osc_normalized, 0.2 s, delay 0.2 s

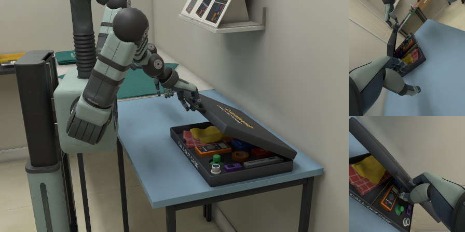R 376 22 990, 14 3 -99, 97 21 15, 1, tips 13 32 105, 17 46 105, 3 47 106, -10 47 102. L 296 347 929, 8 -15 -98, -49 85 -18, 52, tips 12 -7 105, 18 -72 105, 3 -72 105, -10 -72 102. Base. Camera 256 -1296 1484, 5 93 -37, 100 -6 -2

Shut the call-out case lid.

[-0.048, -0.010, -0.117, -0.003, 0.014, -0.009, 0.97, 0.000, 0.000, 0.000, 0.000, 0.000, 0.000, 0.000, 0.000, 0.000, 0.000, 0.000, 0.000, 0.000, 0.000, 0.000, 0.000, 0.000, 0.000, -0.30, 0.000, 0.000, 0.000, 0.000, 0.000, 0.000, 0.000, 0.000, 0.000, 0.000, 0.000, 0.000, 0.000, 0.000, 0.000]
